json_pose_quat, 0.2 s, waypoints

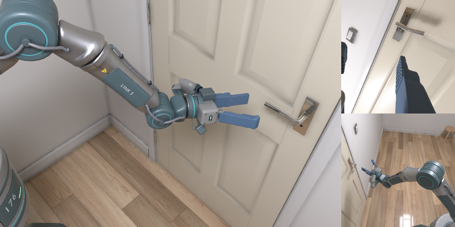R 832 189 1113, 96 26 -9, -27 95 -17, 90. Camera 631 -477 1782, -1 67 -74, 100 1 0
{"arm": {"position": [0.832, 0.189, 1.113], "rotation": [0.673, -0.159, 0.722, 0.031], "gripper": 0.090}}

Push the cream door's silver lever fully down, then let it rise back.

{"done": true}
